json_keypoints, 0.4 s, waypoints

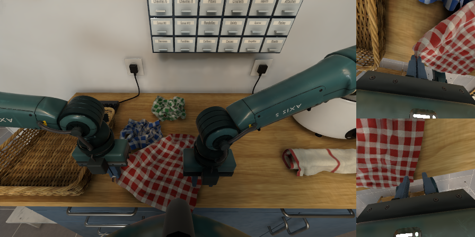R 303 -66 959, 1 0 -100, 0 -100 0, 34. L 322 175 968, 0 0 -100, 0 -100 0, 2. Base. Head 0 42. Camera 113 0 1359, 74 0 -67, 0 -100 0
{"right": {"points": [301.5, -66.3, 1079.1, 302.6, -39.0, 959.2, 302.7, -92.5, 959.0]}, "left": {"points": [321.6, 174.1, 1087.6, 321.7, 163.6, 967.6, 321.7, 185.5, 967.7]}, "base": [0.0, 0.0, 0.000], "head": [0.001, 0.733]}

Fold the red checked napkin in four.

{"right": {"points": [295.4, -52.3, 1072.1, 299.4, -25.2, 952.2, 293.9, -78.5, 951.9]}, "left": {"points": [321.6, 167.0, 1082.6, 321.7, 157.4, 962.6, 321.7, 177.4, 962.7]}, "base": [0.0, 0.1, 0.000]}
